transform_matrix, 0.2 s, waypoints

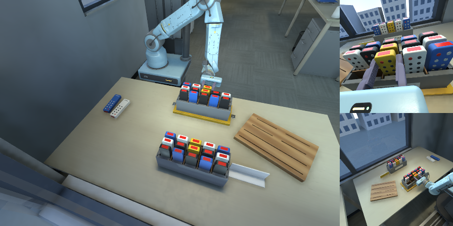R 389 399 122, 100 0 0, 0 -100 3, 39. Base. Camera 999 465 624, -61 -26 -75, -33 94 -5
matrix: 0.000 -0.001 1.000 0.389 0.031 -1.000 -0.001 0.399 1.000 0.031 0.000 0.122; gripper: 0.039
base: 0.000 0.000 0.000

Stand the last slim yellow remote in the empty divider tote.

matrix: -0.001 -0.002 1.000 0.389 0.027 -1.000 -0.002 0.399 1.000 0.027 0.001 0.122; gripper: 0.000
